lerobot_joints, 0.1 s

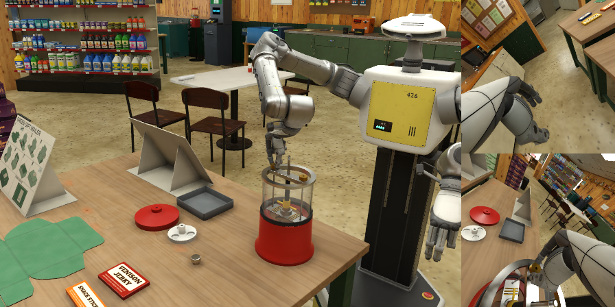R joints 108 48 -112 83 -70 103 -15, 581 -224 294, 0 1 -100, -51 -86 0, 10, tips 16 32 134, 17 68 135, 7 48 68, -12 46 60. L joints 42 63 -47 130 37 -89 77, 600 273 204, 0 0 -100, -98 -17 0, 56, tips 13 -15 134, 26 -87 135, 7 -87 135, -11 -43 72. Torso joints 682. Base. Camera 1569 411 794, -72 -59 -37, -64 77 0
{"right_j1.pos": 108.3, "right_j2.pos": 48.0, "right_j3.pos": -111.8, "right_j4.pos": 82.6, "right_j5.pos": -69.6, "right_j6.pos": 103.5, "right_j7.pos": -14.8, "right_grip.pos": 9, "right_thumb_x.pos": 15.6, "right_thumb_y.pos": 32.3, "right_thumb_z.pos": 133.6, "right_index_x.pos": 17.2, "right_index_y.pos": 67.8, "right_index_z.pos": 135.2, "right_middle_x.pos": 6.9, "right_middle_y.pos": 48.3, "right_middle_z.pos": 67.6, "right_ring_x.pos": -11.5, "right_ring_y.pos": 46.3, "right_ring_z.pos": 59.9, "left_j1.pos": 42.0, "left_j2.pos": 62.8, "left_j3.pos": -47.2, "left_j4.pos": 129.8, "left_j5.pos": 37.3, "left_j6.pos": -88.7, "left_j7.pos": 77.1, "left_grip.pos": 54, "left_thumb_x.pos": 12.7, "left_thumb_y.pos": -14.8, "left_thumb_z.pos": 133.9, "left_index_x.pos": 25.5, "left_index_y.pos": -86.6, "left_index_z.pos": 135.5, "left_middle_x.pos": 7.3, "left_middle_y.pos": -87.0, "left_middle_z.pos": 135.3, "left_ring_x.pos": -10.6, "left_ring_y.pos": -43.5, "left_ring_z.pos": 71.9, "t1.pos": 681.9, "forward.pos": 0.0, "left.pos": 0.0, "turn_left.pos": 0.0}

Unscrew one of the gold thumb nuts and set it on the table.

{"right_j1.pos": 111.6, "right_j2.pos": 50.4, "right_j3.pos": -111.2, "right_j4.pos": 93.2, "right_j5.pos": -82.3, "right_j6.pos": 97.7, "right_j7.pos": -32.0, "right_grip.pos": 0, "right_thumb_x.pos": 17.6, "right_thumb_y.pos": 47.1, "right_thumb_z.pos": 129.6, "right_index_x.pos": 18.6, "right_index_y.pos": 52.3, "right_index_z.pos": 130.1, "right_middle_x.pos": 6.9, "right_middle_y.pos": 48.3, "right_middle_z.pos": 68.0, "right_ring_x.pos": -11.6, "right_ring_y.pos": 46.3, "right_ring_z.pos": 59.9, "left_j1.pos": 42.1, "left_j2.pos": 62.8, "left_j3.pos": -47.2, "left_j4.pos": 129.8, "left_j5.pos": 37.4, "left_j6.pos": -88.8, "left_j7.pos": 77.1, "left_grip.pos": 54, "left_thumb_x.pos": 12.8, "left_thumb_y.pos": -14.6, "left_thumb_z.pos": 133.9, "left_index_x.pos": 25.5, "left_index_y.pos": -86.4, "left_index_z.pos": 135.5, "left_middle_x.pos": 7.3, "left_middle_y.pos": -87.1, "left_middle_z.pos": 135.4, "left_ring_x.pos": -10.6, "left_ring_y.pos": -44.2, "left_ring_z.pos": 71.5, "t1.pos": 681.0, "forward.pos": 0.0, "left.pos": 0.0, "turn_left.pos": 0.0}
